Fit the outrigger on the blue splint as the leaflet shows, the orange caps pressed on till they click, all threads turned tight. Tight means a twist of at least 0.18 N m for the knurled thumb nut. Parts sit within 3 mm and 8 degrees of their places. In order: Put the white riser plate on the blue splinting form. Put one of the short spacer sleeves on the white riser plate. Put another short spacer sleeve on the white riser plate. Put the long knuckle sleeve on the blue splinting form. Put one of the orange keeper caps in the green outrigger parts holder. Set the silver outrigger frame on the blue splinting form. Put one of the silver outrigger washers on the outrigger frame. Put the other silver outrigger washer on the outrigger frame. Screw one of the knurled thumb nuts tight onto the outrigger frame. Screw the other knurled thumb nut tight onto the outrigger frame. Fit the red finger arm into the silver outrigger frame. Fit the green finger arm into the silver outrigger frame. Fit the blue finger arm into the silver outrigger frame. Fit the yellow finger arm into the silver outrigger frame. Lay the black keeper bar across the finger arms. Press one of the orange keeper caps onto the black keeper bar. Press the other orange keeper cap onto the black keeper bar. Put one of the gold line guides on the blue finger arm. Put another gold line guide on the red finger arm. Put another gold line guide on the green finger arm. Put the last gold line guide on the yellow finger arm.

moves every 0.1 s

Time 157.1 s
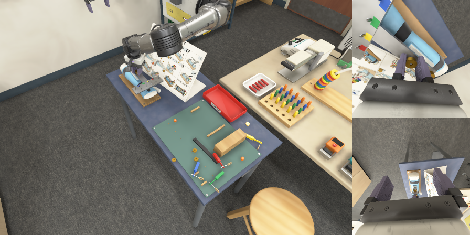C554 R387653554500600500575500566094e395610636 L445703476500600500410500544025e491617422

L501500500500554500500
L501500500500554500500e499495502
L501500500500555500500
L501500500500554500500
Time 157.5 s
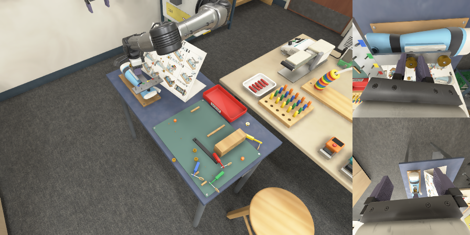C554 R387653554500600500575500566094e395610636 L444703476500600500471500596025e491615423

L501500500500554500500e499498501
L501500500500554500500
L501500500500555500500
L501500500500555500500e500498500
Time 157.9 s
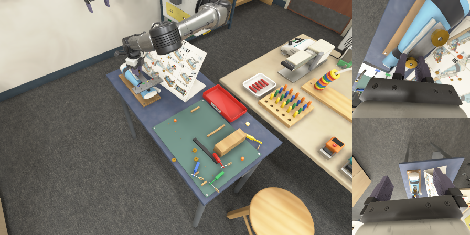C554 R387653554500600500575500566094e395610636 L445703476500600500551500586025e491615423

L501500500500554500500
L501500500500554500500
L501500500500554500500e499496502
L501500500500554500500
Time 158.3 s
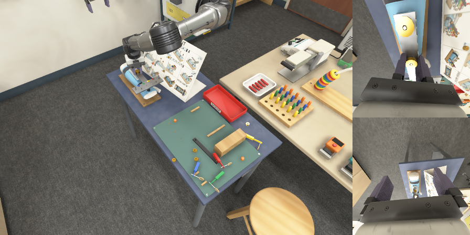C554 R387653554500600500575500566094e395610636 L445703476500600500598500522025e491614424

L500500500500554500500
L500500500499555500500
L500500500499555500500e499497501
L500500500500554500500
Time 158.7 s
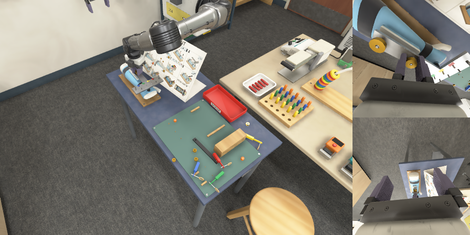C554 R387653554500600500575500566094e395610636 L445703476500600500583500444025e490614424

L500500500500554500500
L500500500500554500500e500498500
L500500500500554500500
L500500500500555500500e499496502
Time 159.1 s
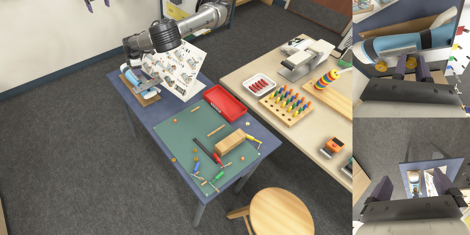C554 R387653554500600500575500566094e395609636 L445703476500600500515500401025e490614424

L500500500500555500500
L500500500500554500500
L500500500500550500500
L500500500500532500500
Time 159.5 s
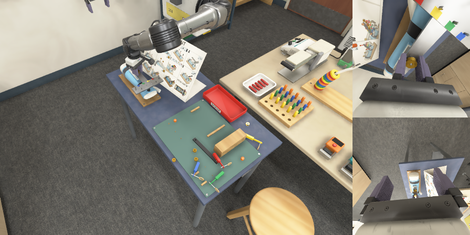C554 R387653554500600500575500566094e395610636 L445703476500600500440500420025e490614424

hold
hold
hold
L500500500500500500510
L500500500500500500507e499496501
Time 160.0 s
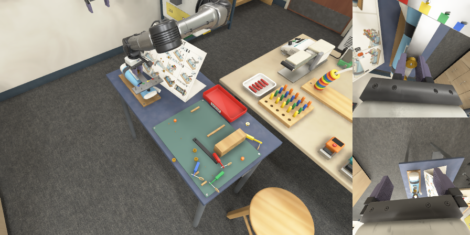C554 R387653554500600500575500566094e395610636 L445703476500600500432500427025e491614424

hold
hold
hold
hold
